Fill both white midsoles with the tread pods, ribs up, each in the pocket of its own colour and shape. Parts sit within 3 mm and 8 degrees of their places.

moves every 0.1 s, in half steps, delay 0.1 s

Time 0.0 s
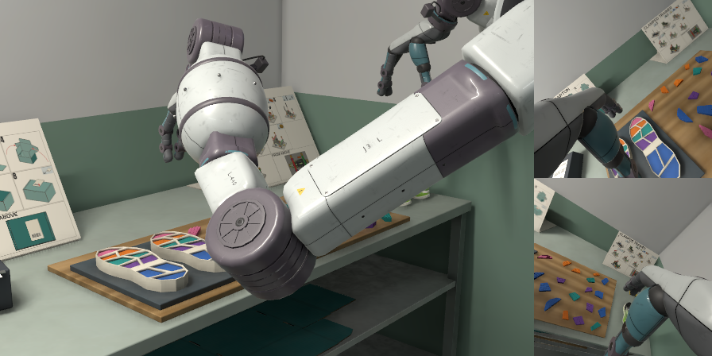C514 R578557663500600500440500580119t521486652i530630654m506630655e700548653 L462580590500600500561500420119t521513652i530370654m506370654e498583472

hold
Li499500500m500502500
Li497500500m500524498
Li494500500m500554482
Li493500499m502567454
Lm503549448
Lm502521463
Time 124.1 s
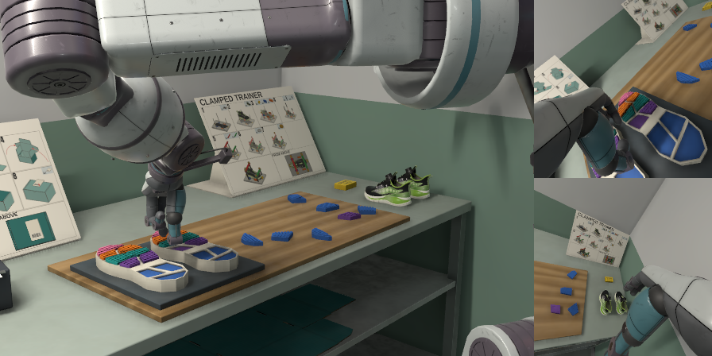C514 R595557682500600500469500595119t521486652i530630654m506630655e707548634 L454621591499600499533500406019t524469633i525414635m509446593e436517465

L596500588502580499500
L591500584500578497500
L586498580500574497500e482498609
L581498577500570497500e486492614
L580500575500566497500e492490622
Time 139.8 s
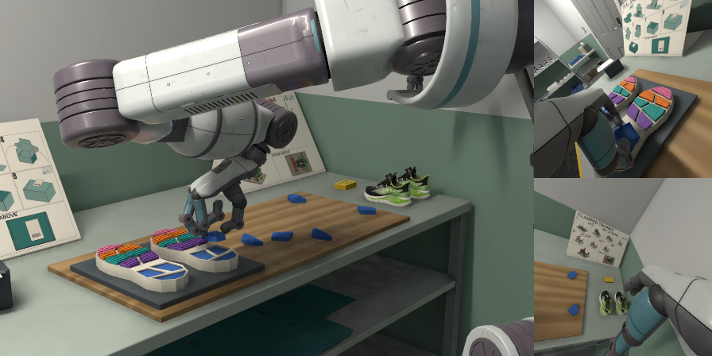C514 R595558682500600500469500595119t521486652i530630654m506630655e707548634 L470621590501600501586499550015t524467634i526419635m509444579e435543510

L482508473498490501500
L490508487
hold
L500500500
hold
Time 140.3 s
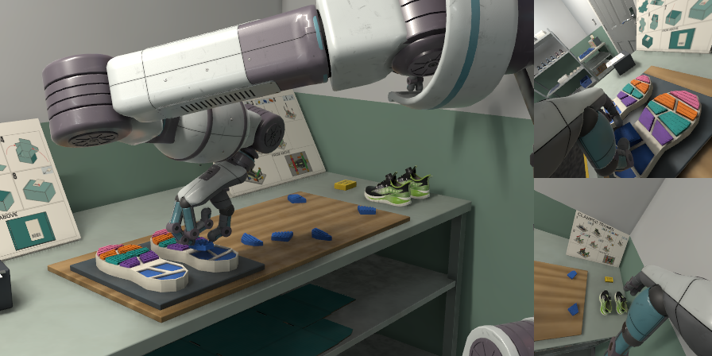C514 R595557682500600500469500595119t521486652i530630654m506630655e707548634 L466622585500600500583500556015t524467634i526419635m509444579e435542506

L502502499500498500500
L502510496504494502500
L504520495506492505500
L504522495506492505500
L502520496
L500514500
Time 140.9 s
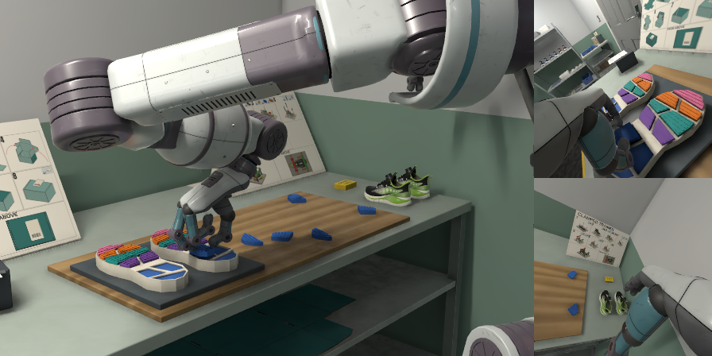C514 R595557682500600500469500595119t521486652i530630654m506630655e707548634 L467626584497600504580500560015t524467634i526419635m509444579e435544506

L500510500501500502500t500495498i501504499
Lt500498499i500501500
L499506498t500501500i500499500
hold
Li500498500
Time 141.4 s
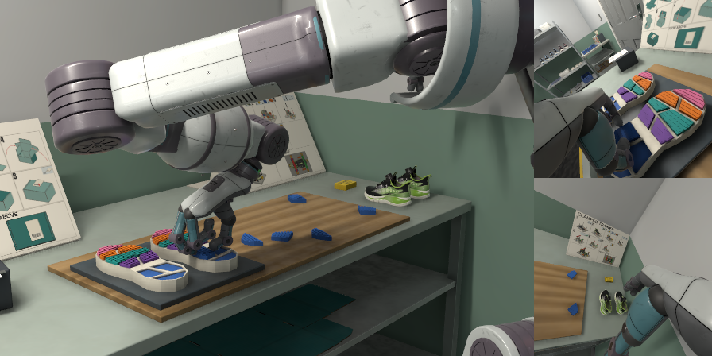C514 R595558682500600500469500595119t521486652i530630654m506630655e707548634 L467627585496600505580500560016t524468634i526419635m509444579e435545506

Lt500502500
Lt500504500i499496500
Lt500505500
Lt500502500i499497500m500501503
Lt500499500m500501507
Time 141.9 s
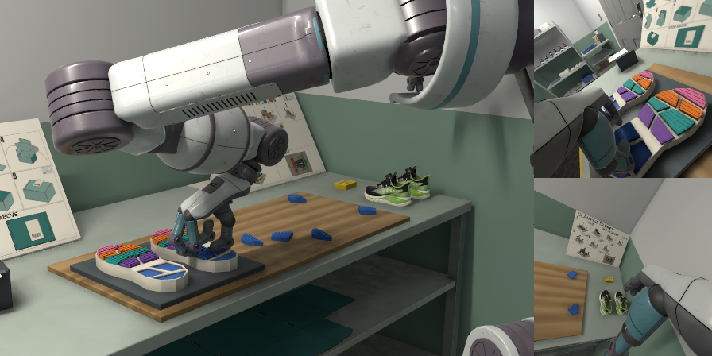C514 R595557682500600500469500595119t521486652i530630654m506630655e707548634 L467627584496600505580500560022t524473634i525415635m509445579e435545506

Lt500497500m500502509
Lm500500509
Lm500500506
Lm500499504
hold
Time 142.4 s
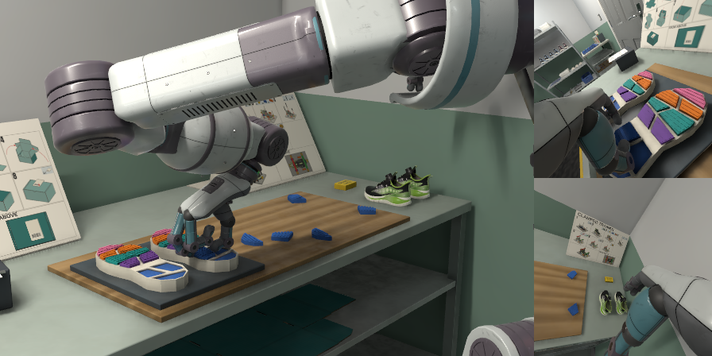C514 R595557682500600500469500595119t521486652i530630654m506630655e707548634 L467627584496600505580500560020t524470634i525414635m509446591e435544506

L500498500499500498500
L498490501495500496500
L500478503492500493500t500502500i500498500
L502468513494500495500
L509466526496502498500e499490526
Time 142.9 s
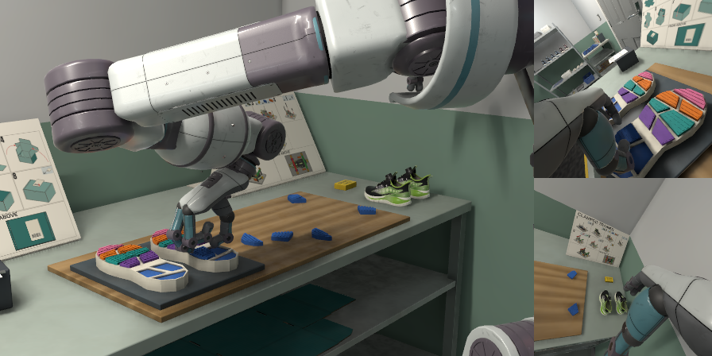C514 R595557682500600500469500595119t521486652i530630654m506630655e707548634 L467623585500600501580500560021t524471634i525412635m509445592e435543507

L517478545499504498500e503492550
L524492565500506500500e507496572
L535502589500506500500e514504598
L539500608500508500500e523504613
L545500619500508500500e532504619
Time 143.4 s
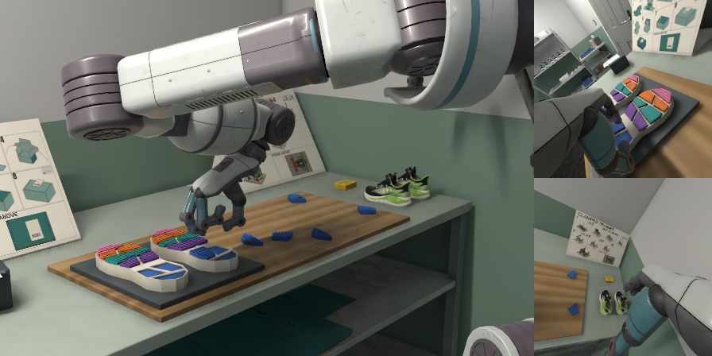C514 R595557682500600500469500595119t521486652i530630654m506630655e707548634 L474621604500600500583500556022t524472634i525412635m509445592e438543528

L546500621500510500500e539504618
L546502621500510500500e544498617
L546506621500510500500e548486617
L547510622503510500500e555492612
L547516622503510500500e562504601
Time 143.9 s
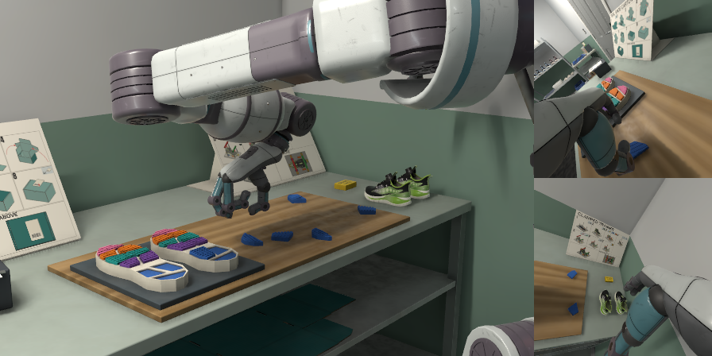C514 R595557682500600500469500595119t521486652i530630654m506630655e707548634 L486621636500600499587500549022t524472634i525412635m509445592e450542559

L547528618503510500500e568516596
L546524621503510500500e573514593
L546522621503510500500e580512590
L546518621503510500500e586510588
L546510621503510500500e591504584
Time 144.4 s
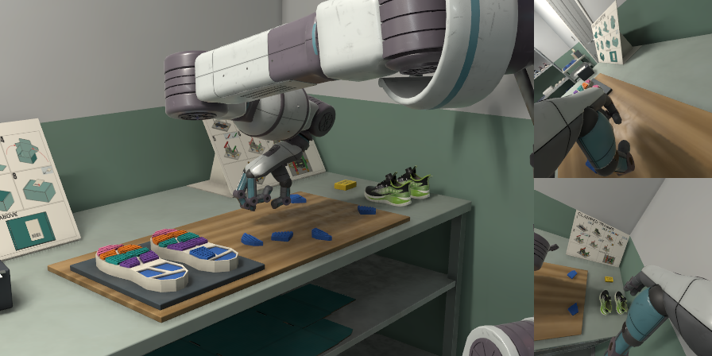C514 R595557682500600500469500595119t521486652i530630654m506630655e707548634 L498627667500600499591500541022t524472634i525412635m509445592e471545584

L548508619503510500500e597502582
L546504621503510500500e605500579
L543500620503510500500e612498575
L543500613503508500500e618498569
L540502603504508502500e620498559
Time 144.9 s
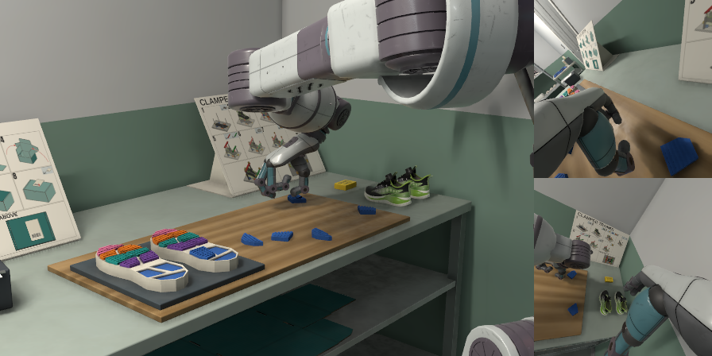C514 R595557682500600500469500595119t521486652i530630654m506630655e707548634 L510628698501600498594500534022t524472634i525412635m509445592e500544604

L532502586504508502500
L525502569
L515508546504504502500
L511516527
L502514513
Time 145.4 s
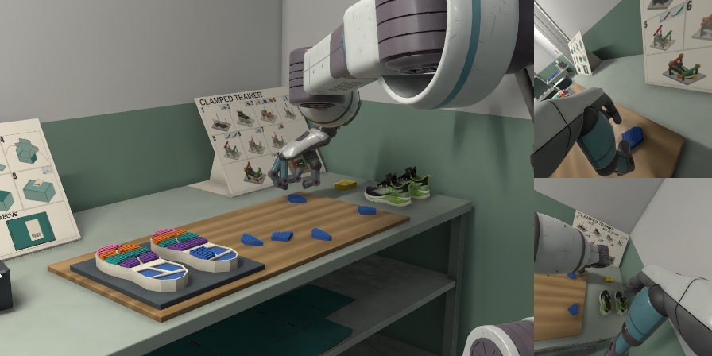C514 R595557682500600500469500595119t521486652i530630654m506630655e707548634 L517629714500600500595500530022t524472634i525412635m509445592e526545613

hold
hold
L499502498500500500500
hold
hold
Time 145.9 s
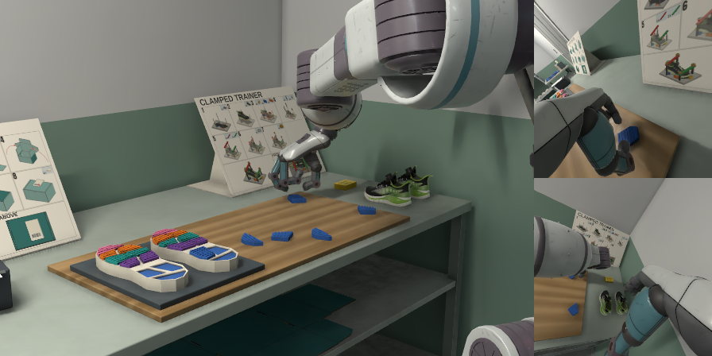C514 R595557682500600500469500595119t521486652i530630654m506630655e707548634 L517630715500600500595500530022t524472634i525412635m509445592e528545613

L500510500
L499522498
L500526497500502500500
L500518500t500498500i500502500
L498510501t500494499i500505500
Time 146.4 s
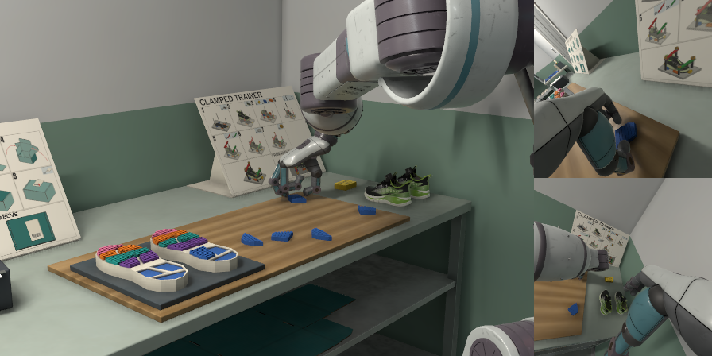C514 R595557682500600500469500595119t521486652i530630654m506630655e707548634 L517634715500600500596500529022t524471634i525412635m509445592e529548613

L500508500
Li501505500
Lt500503500i500501500
Lt500501500i500503499
Lt500499499i500504498m500500496
Li500503499
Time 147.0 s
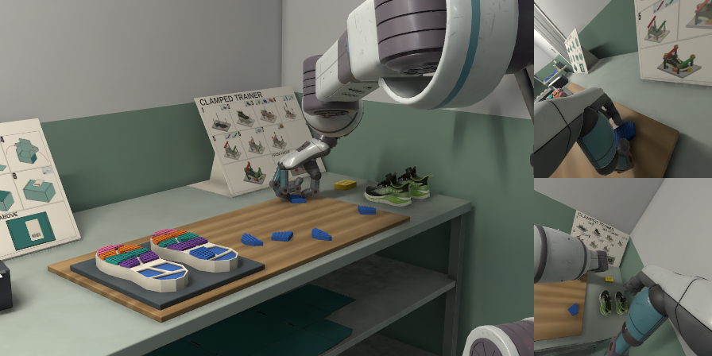C514 R595557682500600500469500595119t521486652i530630654m506630655e707548634 L516635715500600500596500529017t524469633i526417635m509445592e530548613

Lt500496499i500504499m500500496
L500490500i501505499m500500496
L499478498t500495498i501506498m500500496
L494468489500504500500i501506498m500500496
L487466477500512500500t501494498i501507498m500500496
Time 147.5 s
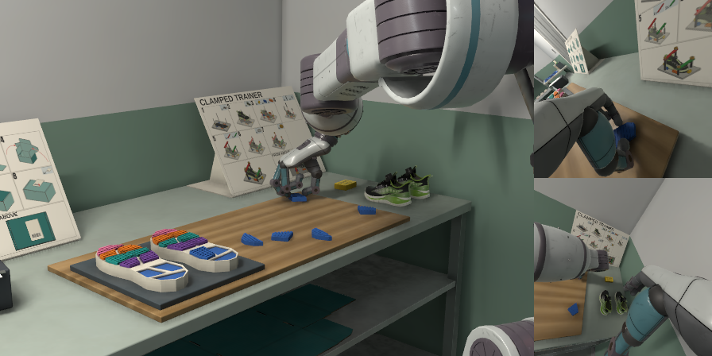C514 R595557682500600500469500595119t521486652i530630654m506630655e707548634 L517632715500600500596500529016t524468634i526418635m509445585e525546612

L479476458499522498500
L471490442499528498500m500500496
L463500425499534498500
L459502413499542498500
L456500403499548498500m500499499e352480411
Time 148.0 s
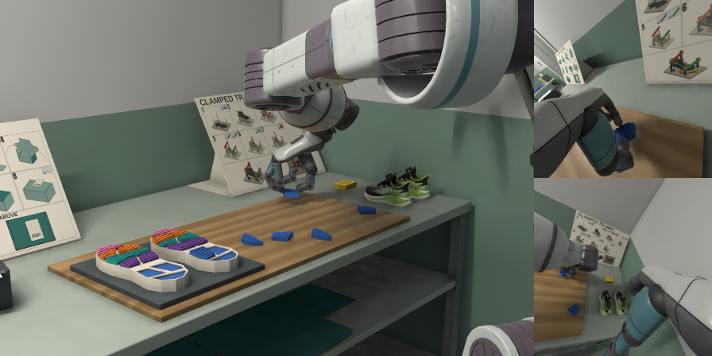C514 R595557682500600500469500595119t521486652i530630654m506630655e707548634 L510628701499600500600501506016t524468634i526418636m509445580e490543599

L452500391498552497500e356472396
L446498383498556497500e361468382
L443496378499558498500e367466370
L445496374499560498500e377464360
L443490372498560497500e388460349
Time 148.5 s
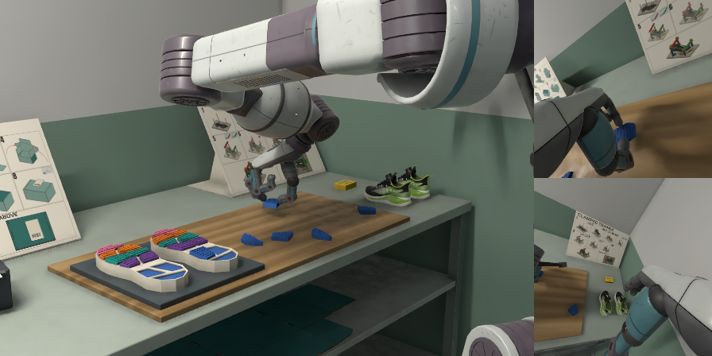C514 R595557682500600500469500595119t521486652i530630654m506630655e707548634 L497628672499600501591501458016t524468634i526418636m509444579e455536569

L441476376498562497500e400454338
L443472375498562497500e414454327
L443476372499560498500e428460319
L443478375500560497500e444460314
L443488375499562498500e460464312
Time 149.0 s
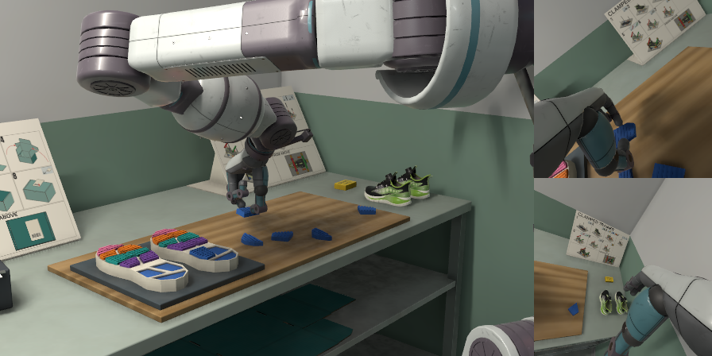C514 R595557682500600500469500595119t521486652i530630654m506630655e707548634 L483622640499600500556501417016t524468634i526418636m509444579e434525525

L443492375499562498500e477468314
L444496379500558497500e492472328
L449500393499552496500
L455502404498548497500
L459500416499544498500
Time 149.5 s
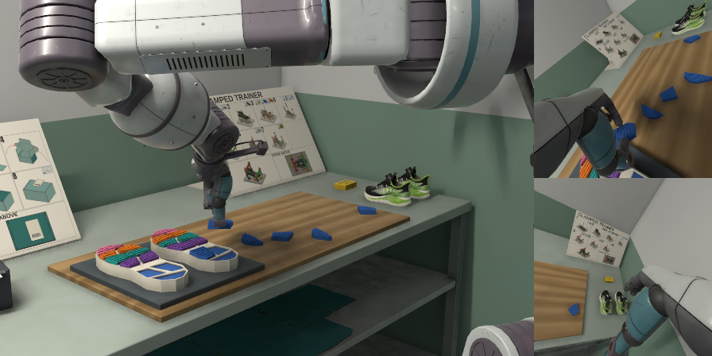C514 R595557682500600500469500595119t521486652i530630654m506630655e707548634 L470621610499600500508500400016t525468634i526418636m509444579e432518484

L461500422499538498500
L463500425499536498500
L464500427499536498500
L464502427500536500500
L463502428500536500500
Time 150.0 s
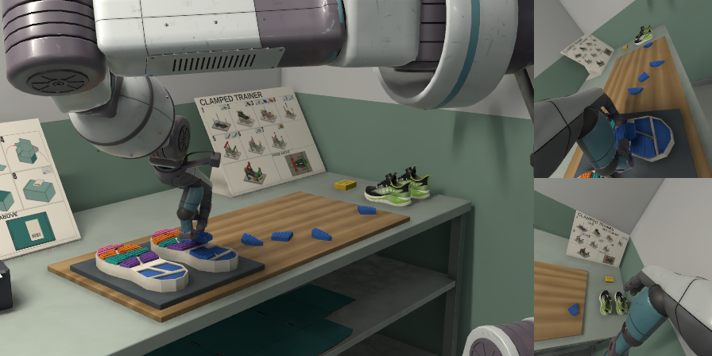C514 R595557682500600500469500595119t521486652i530630654m506630655e707548634 L460621590499600500474500403016t525468634i526418636m509444579e437517463

L464500429499536498500
L466498433499534498500
L471502442499530498500
L477510457499522498500
L487514472499514498500
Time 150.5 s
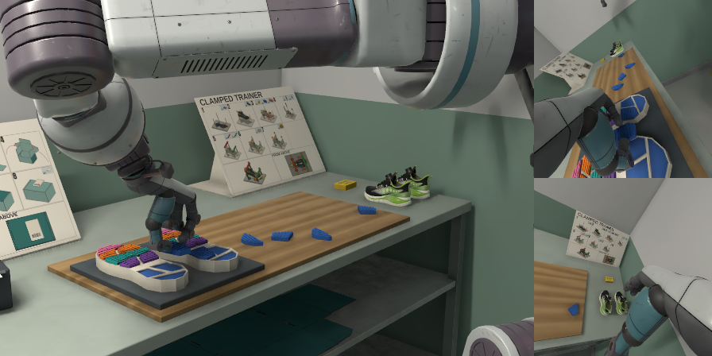C514 R595557682500600500469500595119t521486652i530630654m506630655e707548634 L453621573499600500447500415016t525468634i526418636m509444579e441517452

L493510488
hold
hold
L497506500498498497500
L496514501495494494500
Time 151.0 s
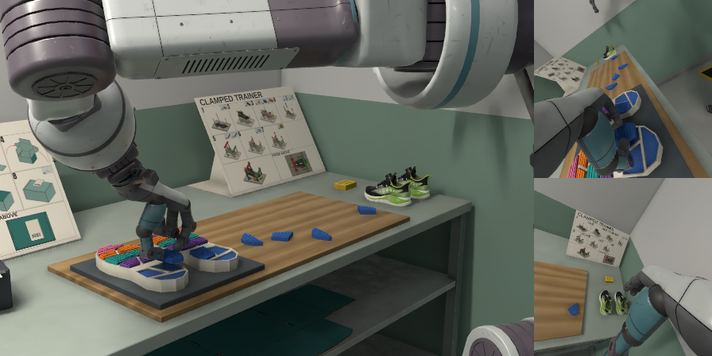C514 R595557682500600500469500595119t521486652i530630654m506630655e707548634 L451623571500600500444500417016t525468634i526418636m509444579e441517452

L496518501495494494500
L497518500
L500512500499500498500
L500506500t500495498i501505498
L500502500t500498499i500502499
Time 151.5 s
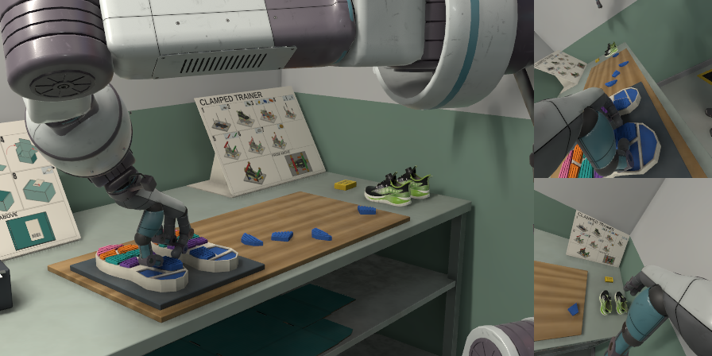C514 R595557682500600500469500595119t521486652i530630654m506630655e707548634 L451626571504600497446500416016t524468634i526418636m509444579e440517455

Lt500501500i500499500
hold
Lt500502500i500499500
Lt500503500i499496500m500501503
Lt500502500m500500507
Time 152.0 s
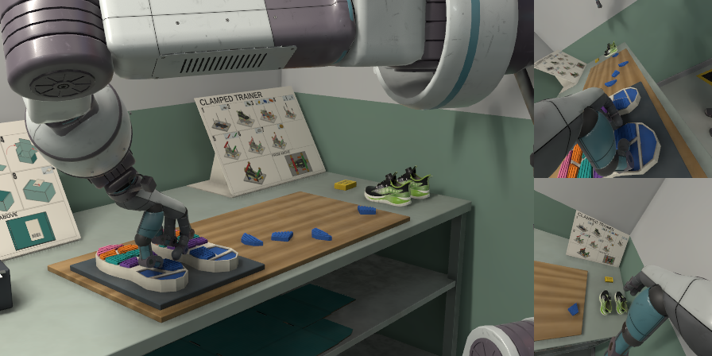C514 R595557682500600500469500595119t521486652i530630654m506630655e707548634 L451627571504600497446500416018t524470634i526417636m509444579e440517455

Lt500500499m500500507
Lm500500508
Lm500501506
Lm500501505
Lm500500503
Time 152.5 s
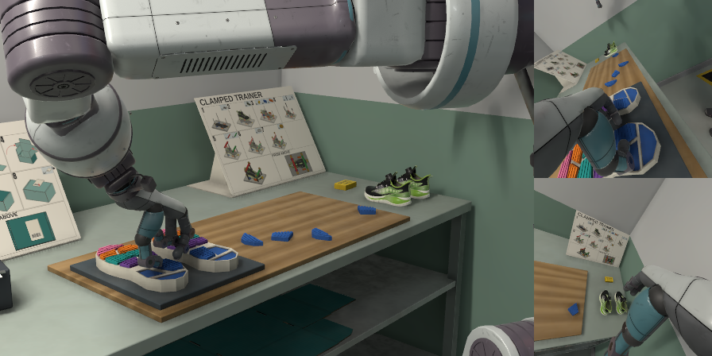C514 R595557682500600500469500595119t521486652i530630654m506630655e707548634 L451627571504600497446500416020t524470633i525414636m509446590e440517455

hold
hold
L502490499504500505500e506506485
L503478500506498508500t500501500i500499499
L509470508505492506500t500505500i500495499
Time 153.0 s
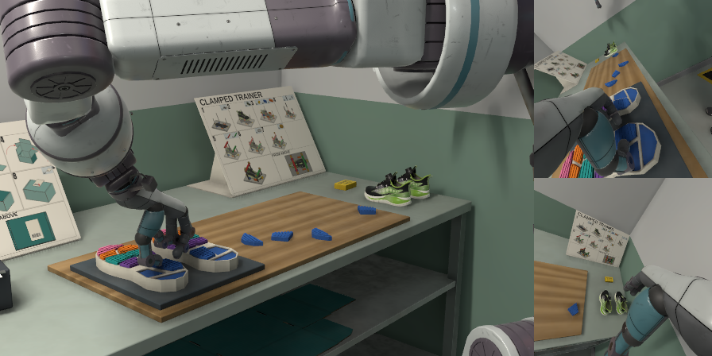C514 R595557682500600500469500595119t521486652i530630654m506630655e707548634 L451624571501600499446500416020t524470633i525413636m509445592e441518452

L518474517501484504500
L527484532498474501500
L533494543500464500500
L538500547500462500500
L538500544502462499500
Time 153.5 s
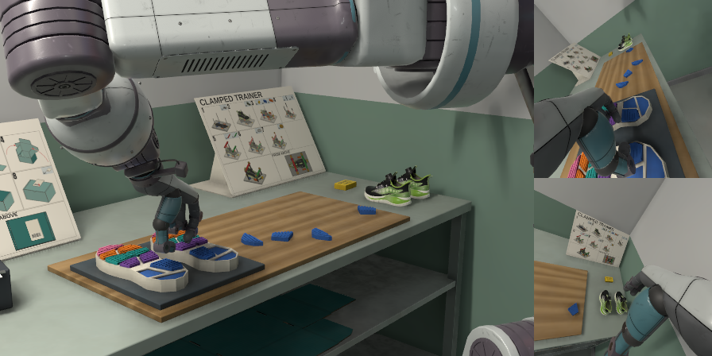C514 R595557682500600500469500595119t521486652i530630654m506630655e707548634 L458621579500600499469499405028t524475633i525409635m509445592e440517455

L537498542502464499500
L536498541501464502500
L536500541501464502500
L538500544501462502500
L539500548500458500500
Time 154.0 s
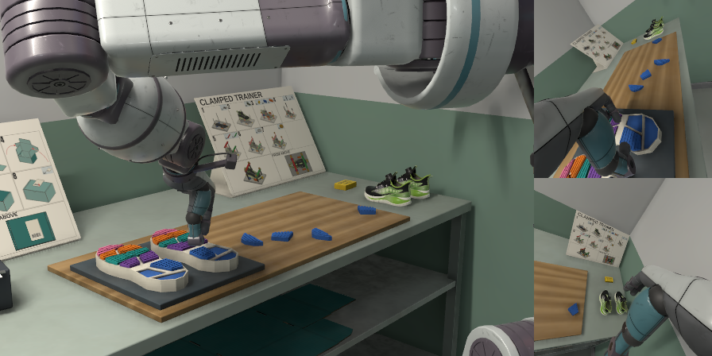C514 R595557682500600500469500595119t521486652i530630654m506630655e707548634 L467621590500600499501499400028t524475633i525409635m509445592e436518465

L539500551501458502500
L541500551501456502500
L551500561501448502500
L560500573500438500500e483514656
L566500580500432500500e494518688
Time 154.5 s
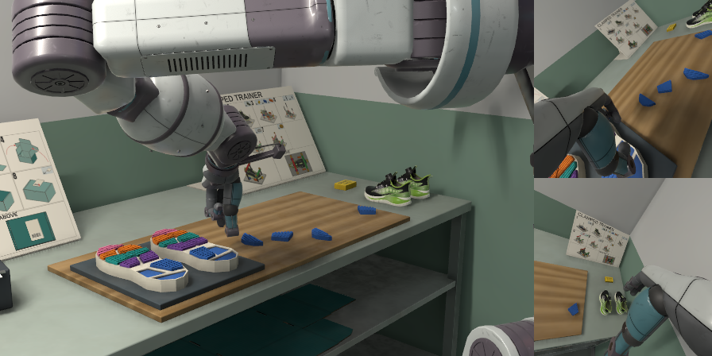C514 R595557682500600500469500595119t521486652i530630654m506630655e707548634 L480621605501600500545500410028t524475633i525409635m509445592e431520493

L567500582500430503500
L567504582498430504500
L568514579497432502500
L565526576498434501500e560544683
L561534567498440501500e566546656
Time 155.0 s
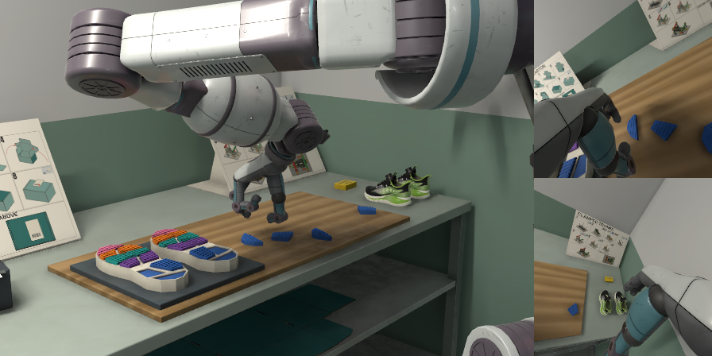C514 R595557682500600500469500595119t521486652i530630654m506630655e707548634 L496623626501600501588500453028t524475633i525409635m509445592e439529541

L552534559497448502500e564546625
L537530542497462502500e551540587
L523522527498476501500e535526553
L511516512500486500500
L505506504
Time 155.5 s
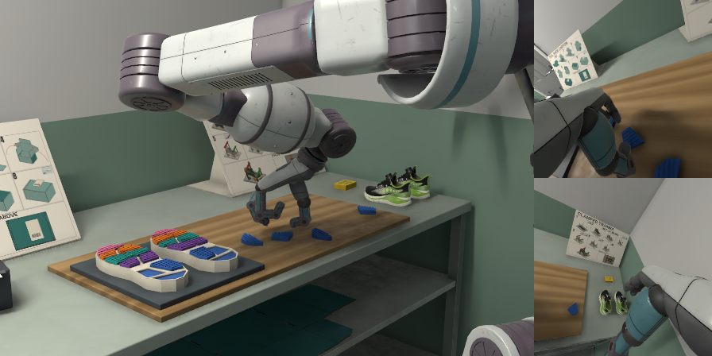C514 R595557682500600500469500595119t521486652i530630654m506630655e707548634 L505630636500600500598500482028t524475633i525409635m509445592e451538561

L502502499500500500500
L500500500
hold
L501508502
L500518500
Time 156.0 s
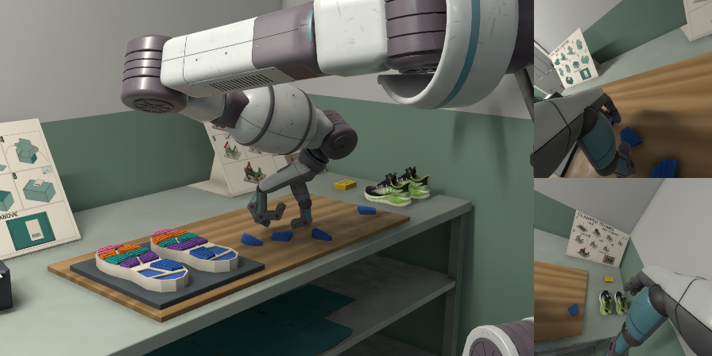C514 R595557682500600500469500595119t521486652i530630654m506630655e707548634 L505630636500600500598500482028t524475633i525409635m509445592e451538561

L502522499
L500520500500502500500t500499500
L500514500t500496500i500504500
L500510500t500495500i500505500
Lt500495500
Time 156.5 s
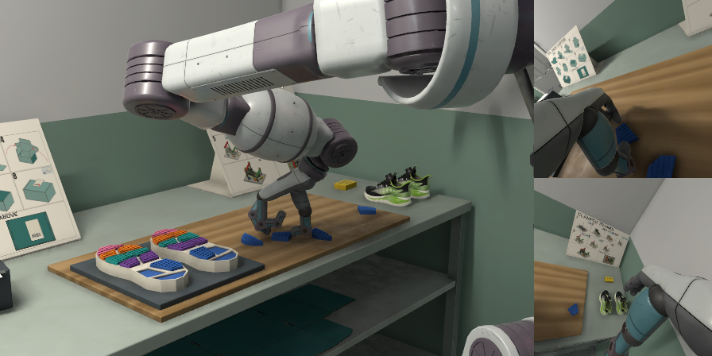C514 R595557682500600500469500595119t521486652i530630654m506630655e707548634 L505635636500600500598500481023t524472633i525412635m509445592e452541562

Li501505500
Lt500503500i500500501
Lt500501500i500502500
Lt500499499i500502499m500500497
L500494500m500501496
L500482500t500496499i500504499
L495466494m500500496e488478491
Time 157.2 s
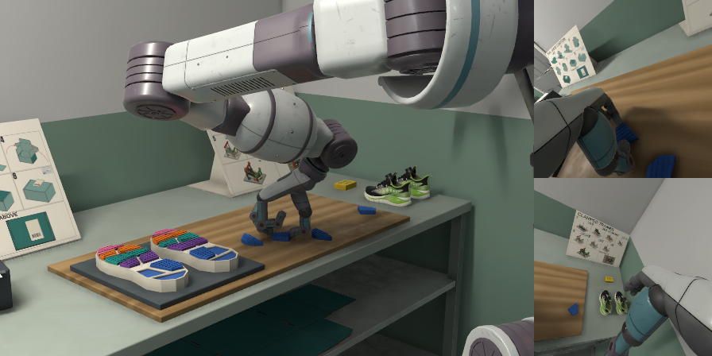C514 R595557682500600500469500595119t521486652i530630654m506630655e707548634 L505634636500600500598500481020t524471633i525415635m509446589e451540561

L486456485500504500500m500500496e480468480
L474452469500508500500t500496499i501505498m500500496e469464459
L459454453500510500500t500495499i501506498m500500496e459464436
L445464434500514500500i501507498m500500496e450464407
L430476418499520498500e445466381
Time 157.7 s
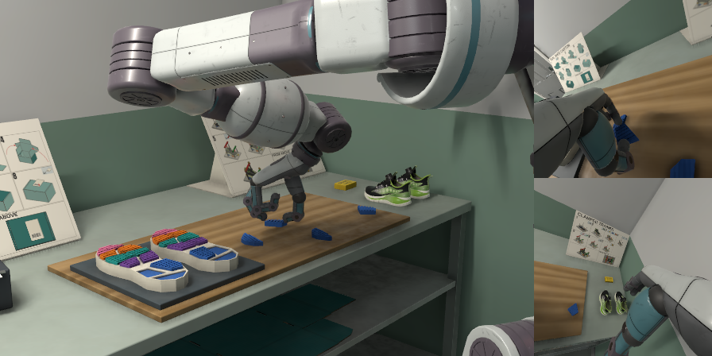C514 R595557682500600500469500595119t521486652i530630654m506630655e707548634 L499623629500600501597500475019t524470634i525415635m509446583e443531548

L422488406499522498500t500494498m500499497e447472357
L419496403500522500500e453472345
L419498403500524500500e466470335
L421500402500524500500e477474327
L418500402500522500500e489476320
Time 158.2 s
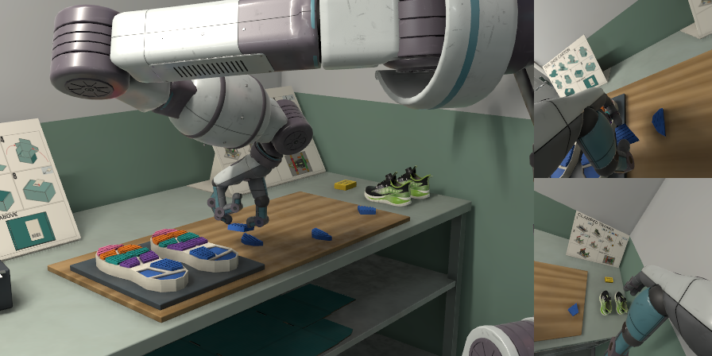C514 R595557682500600500469500595119t521486652i530630654m506630655e707548634 L479621604500600500590500456019t524470634i525415635m509445580e432524508

L418502402500522500500e502474318
L416498403500524500500
L419498403502524499500
L423500405502522499500
L429500413500520500500
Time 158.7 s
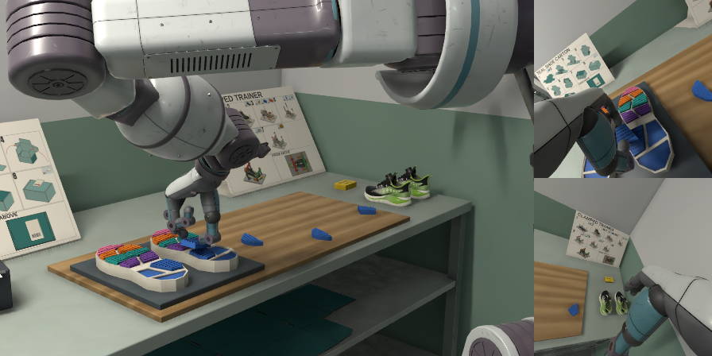C514 R595557682500600500469500595119t521486652i530630654m506630655e707548634 L458621579500600500578500438019t524470634i525415635m509445580e437517462

L437500427500516500500e545480388
L448500441500512500500e540488414
L463504461502510499500
L475508474502506499500
L488512484
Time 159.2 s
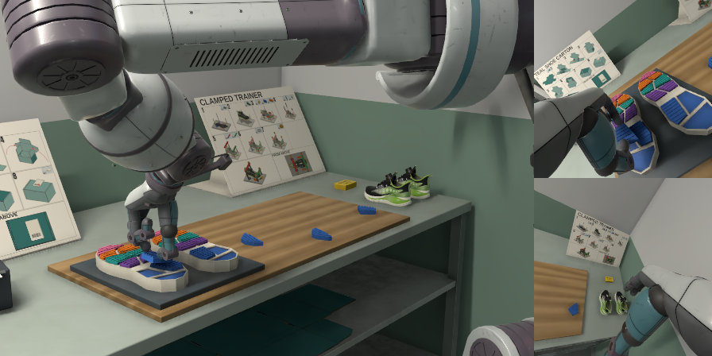C514 R595557682500600500469500595119t521486652i530630654m506630655e707548634 L444621563500600500570500428019t524470634i525415635m509445580e446513442

hold
hold
hold
L500500500505500494500
L497502500513498488500
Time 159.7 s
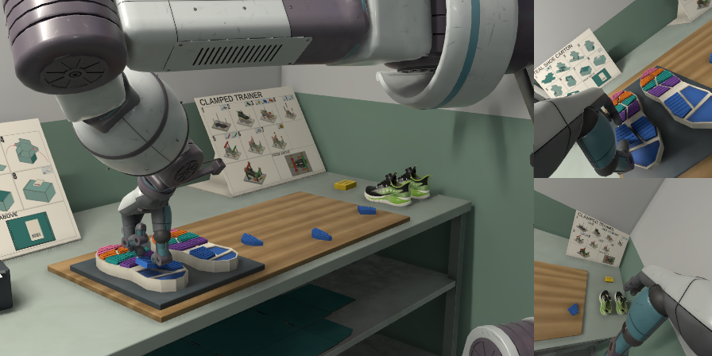C514 R595557682500600500469500595119t521486652i530630654m506630655e707548634 L443622562500600500570500428019t524470634i525415635m509445580e446513441

L495508496515498486500
L498514497512498489500
L499518498
L498516501503498498500
L500512503502500499500
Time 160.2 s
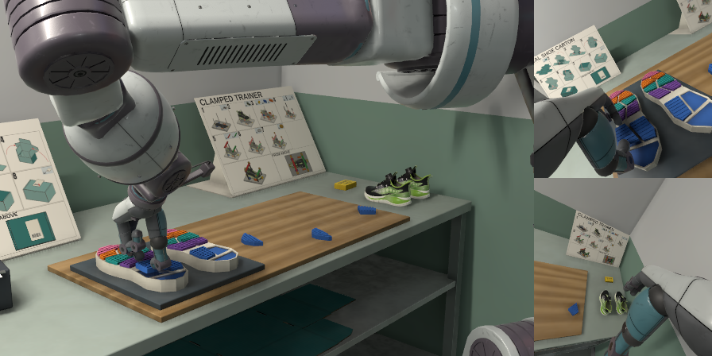C514 R595557682500600500469500595119t521486652i530630654m506630655e707548634 L443625562509599509571500429019t524470634i525415635m509445580e448513439

L500508500t500496498i500504498m500499499
Lt500498499i500501500m500500499
Lt500501500i500500501m500501500
Li500499500m500501501
Lt500502500
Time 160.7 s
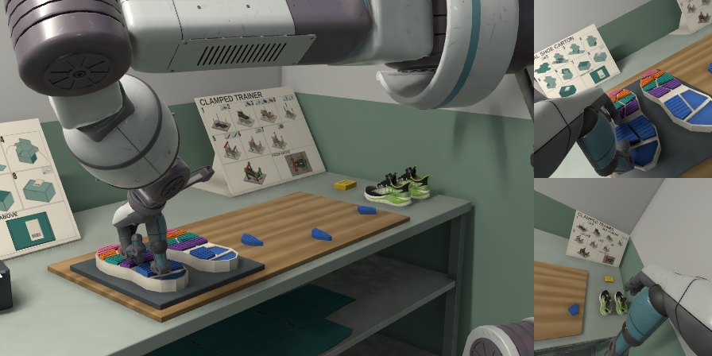C514 R595557682500600500469500595119t521486652i530630654m506630655e707548634 L443626562509599510571500429020t524471634i525415635m509445579e448513439

Li500498500
Lt500503500i499496500
Li499496500m500500504
Lm500500507
Lt500500499i500499500m500500507
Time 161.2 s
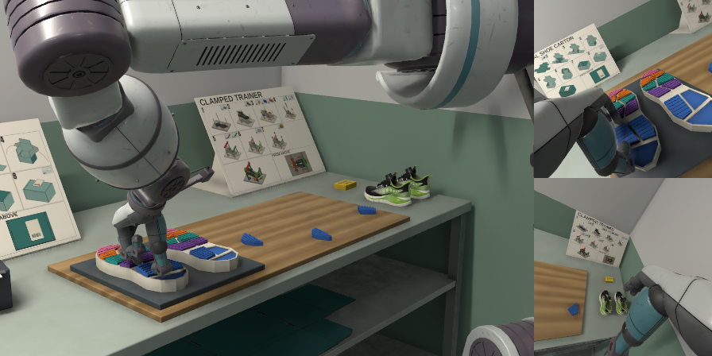C514 R595557682500600500469500595119t521486652i530630654m506630655e707548634 L443627562510599510571500429025t524474634i525411635m509445582e447513439

Lm500500507
Lm500500506
hold
Lm500500503
hold
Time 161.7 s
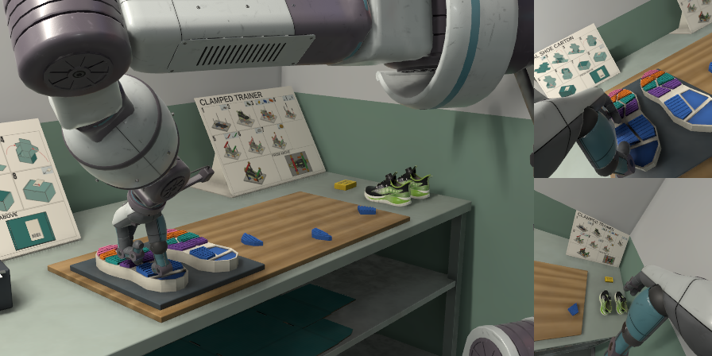C514 R595557682500600500469500595119t521486652i530630654m506630655e707548634 L443627562510599510571500429025t524474633i525410635m509446592e447513439

L500498500498500501500
L501490502488500511500
L504476505480500520500t500498500i500502500
L506462505483506518500t500499500
L502454503490516510500t500497500i500504499m500500497
L502458499494528505500t500500501i500501500m499500500
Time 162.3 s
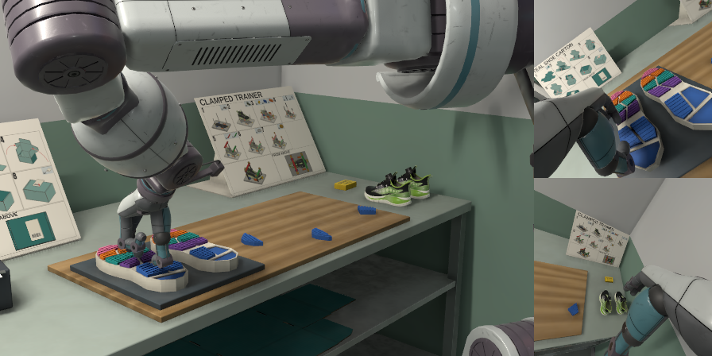C514 R595557683500600500469500595119t521486652i530630654m506630655e707548634 L443621562499600500569500427023t524473633i525412635m509446593e447512441

L502468499497540502500t500499500m500500501e516486475
L503484500498554504500i500499500e513480478
L503496500498564504500i500499500e507472490
L503500500500564503500
L501500502500558500500
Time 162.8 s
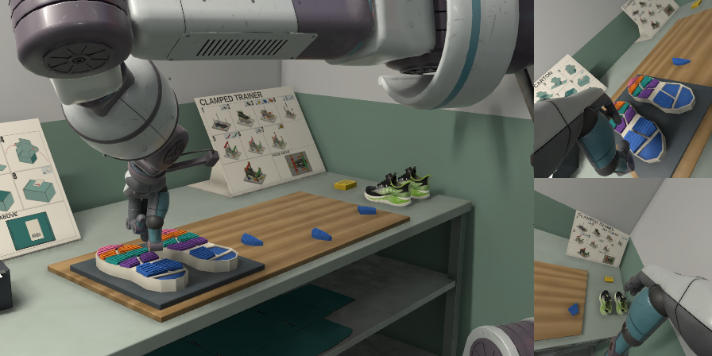C514 R595557682500600500469500595119t521486652i530630654m506630655e707548634 L444615562494600498530500405022t524471633i525412635m509446593e449506437

L501500502501552502500
L501502502500546503500e490472523
L502502499500542503500
L500500500501540502500
L500502500501540502500e494502509
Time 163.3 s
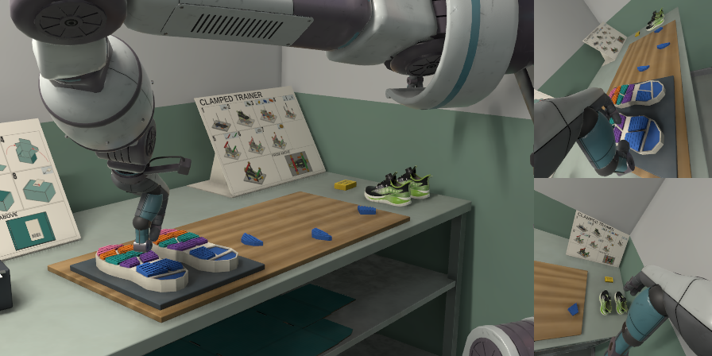C514 R595557682500600500469500595119t521486652i530630654m506630655e707548634 L444615562491600501487500401022t524471633i525412635m509446593e447498442

L500506500501542502500
L502510499501544502500
L503516500501544502500
L503524500502542503500
L501526502502536503500
